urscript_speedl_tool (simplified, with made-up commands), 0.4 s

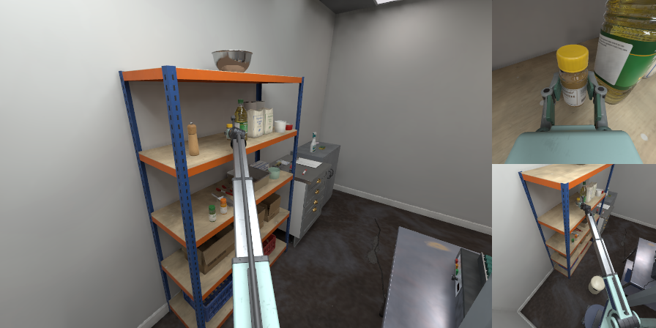R -109 284 1311, -27 16 95, 96 0 28, 41. Base. Camera 1727, 0 36 93, 100 0 0

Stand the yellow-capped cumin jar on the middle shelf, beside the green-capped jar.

speedl(in_tool([-0.025, 0.001, -0.157, 0.00, 0.00, 0.00]), a=5)
rq_move(158)
set_base([0.000, 0.000, 0.000])
